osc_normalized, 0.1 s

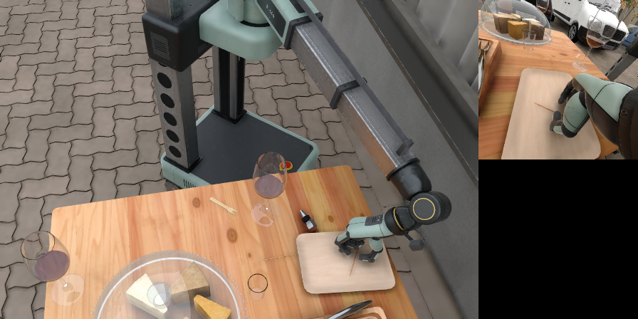R 646 -482 9, 5 -26 -97, -98 -20 0, 9, tips 18 30 107, 18 64 108, 6 43 73, -10 40 66. Camera 686 -1073 1014, -34 53 -78, 83 56 1

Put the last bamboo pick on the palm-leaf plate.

[-0.109, -0.061, 0.013, -0.018, -0.003, -0.091, 0.79, 0.000, 0.000, 0.000, 0.000, 0.000, 0.000, 0.000, 0.000, 0.000, 0.000, 0.000, 0.000]
